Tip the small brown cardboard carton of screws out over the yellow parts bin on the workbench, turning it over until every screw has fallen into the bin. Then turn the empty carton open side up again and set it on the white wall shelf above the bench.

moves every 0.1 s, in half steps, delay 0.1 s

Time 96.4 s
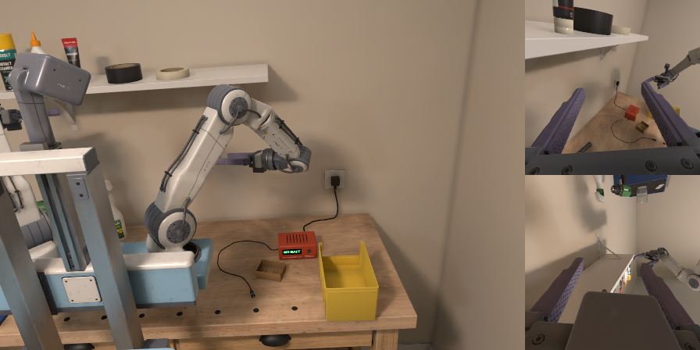C524 R460619549407507535464482408080e476564497 L338576557591507542542475413080e330548482

hold
R501510503499502493500
R503524506499506481500
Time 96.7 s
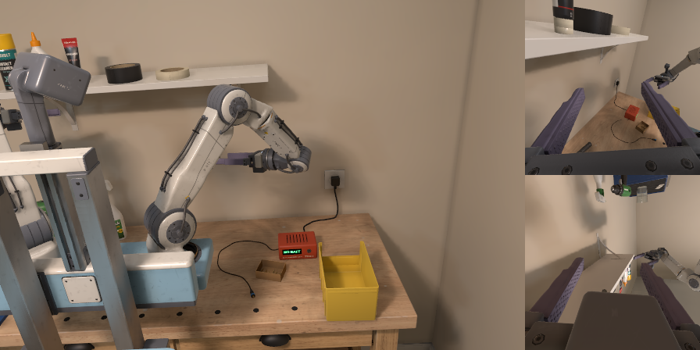C524 R460620549407508535464482408080e476564497 L338576557591507542542475413080e330548482

R507548511500512463500
R514570515500518447500
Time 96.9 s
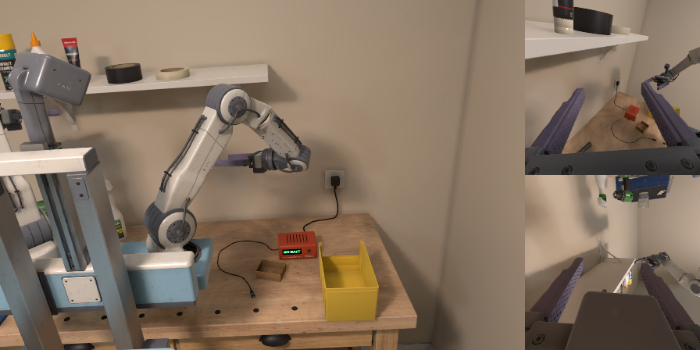C524 R461623550409515538460485409080e474563496 L338576557591507542542475413080e330548482

R520588518500522436500
R524594518501526429500
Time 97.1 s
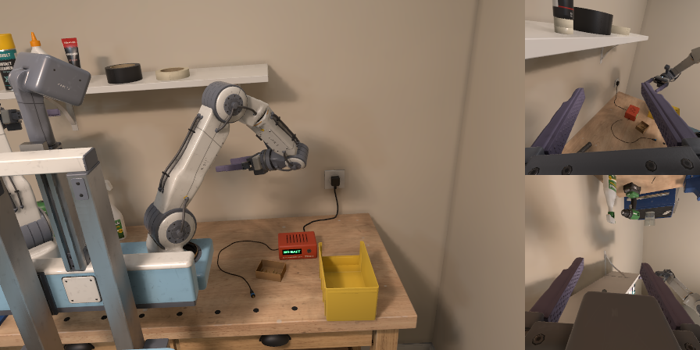C524 R462630551415530543453493412080e471560494 L338576557591507542542475413080e330548482

R528596520500526427500
R529594521498524426500
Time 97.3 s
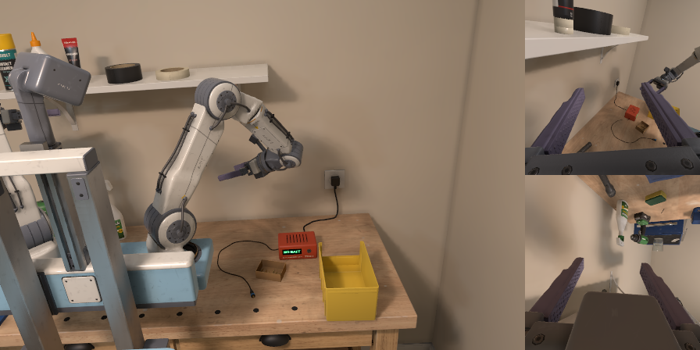C524 R464638553427546550446504416080e467557492 L338576557591507542542475413080e330548482

R534592521497522425500
R538588519495520424500
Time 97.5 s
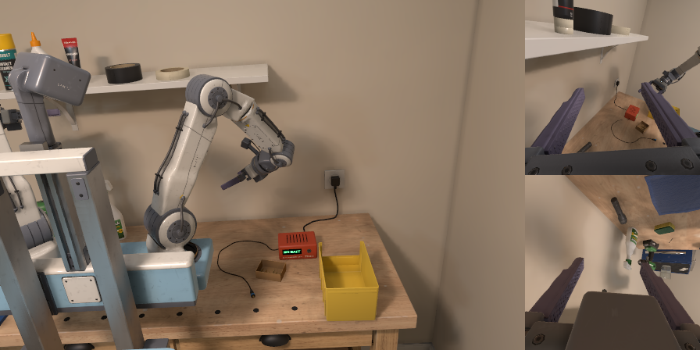C524 R466646555441561554443516420080e462555491 L338576557591507542542475413080e330548482

R540586515492518424500
R541584512488514424500
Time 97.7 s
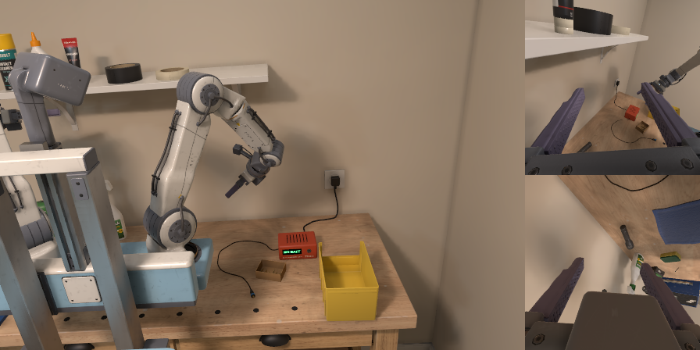C524 R469653557459572555443527422080e458553490 L338576557591507542542475413080e330548482

R544582504482512426500
R545582498477512427500
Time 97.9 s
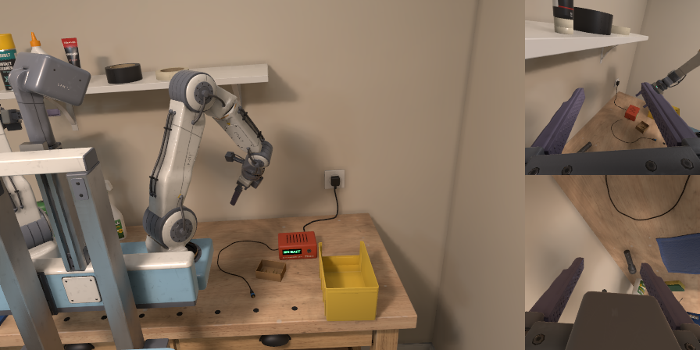C524 R473660558477581553447536423080e454552490 L338576557591507542542475413080e330548482

R545580489471510429500
R544582483466508430500
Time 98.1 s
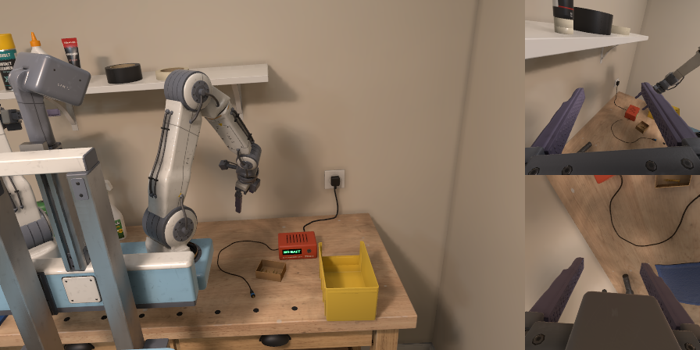C524 R476667557496588548453540422080e452552492 L338576557591507542542475413080e330548482

R541582480461506434500
R537580475458504440500
